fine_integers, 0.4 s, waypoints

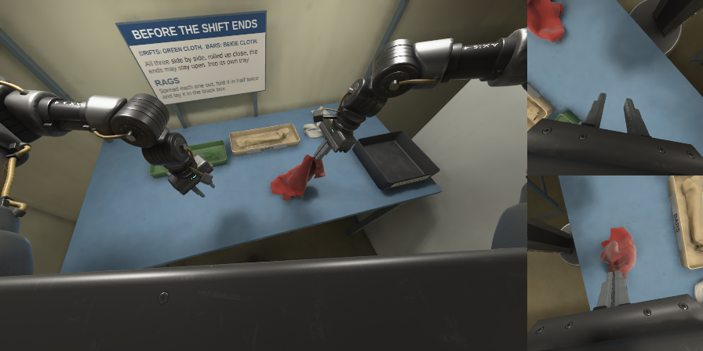R 482 -206 221, -6 30 -95, 98 19 0, 2. L 406 173 161, 1 -17 -99, -67 73 -14, 33. Base. Head -3 57. Camera 120 -3 677, 54 -3 -84, -5 -100 0
48207,-20575,22096,-18339,-22282,-2873,210,40559,17285,16068,11167,-28734,2540,3303,0,0,0,-507,10012

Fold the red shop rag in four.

48968,-24438,18022,-18357,-22292,-2879,0,41421,14739,14706,9205,-29776,1962,3003,4,0,-2,-516,10013
